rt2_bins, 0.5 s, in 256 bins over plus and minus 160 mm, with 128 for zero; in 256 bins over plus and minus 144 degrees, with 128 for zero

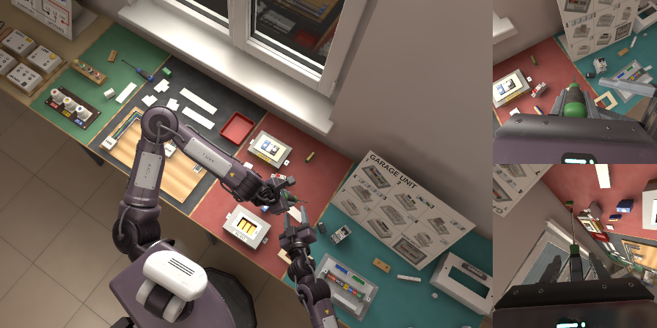R 493 5 263, 61 69 -39, -75 34 -57, 53. L 513 55 266, 51 -25 -82, -43 -90 1, 29. Base. Camera 146 -132 1508, 26 28 -92, 75 -66 1

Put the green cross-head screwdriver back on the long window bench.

0 153 156 113 128 128 128 224 128 128 128 128 128 128 254 128 128 128
